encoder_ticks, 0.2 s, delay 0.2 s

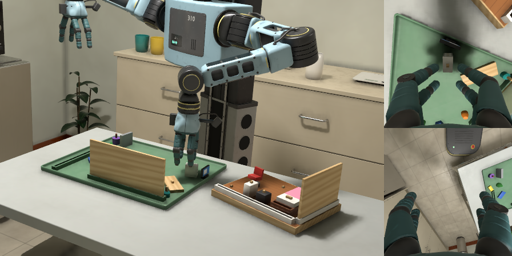R joints 119 51 -99 107 -69 98 146, 432 -196 294, 0 0 -100, 0 100 0, 112, tips 19 -66 131, 19 66 131, -19 66 131, -19 -66 131. L joints 105 83 -124 117 -97 72 78, 384 363 57, 0 0 -100, 74 68 0, 32, tips 19 25 131, 19 -24 131, -19 -24 131, -19 24 131. Torso joints 706. Base. Camera 1240 1401 577, -61 -73 -31, -78 63 6
3401,2630,924,3271,1267,3161,3714,112,19,-66,131,19,66,131,-19,66,131,-19,-66,131,3247,2992,635,3384,941,2869,2931,32,19,25,131,19,-24,131,-19,-24,131,-19,24,131,706,0,0,2048

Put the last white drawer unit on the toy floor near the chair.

3401,2630,924,3271,1267,3161,3714,112,19,-66,131,19,66,131,-19,66,131,-19,-66,131,3217,2977,624,3370,925,2830,2932,24,19,21,130,19,-17,130,-19,-19,129,-19,17,130,706,0,0,2048
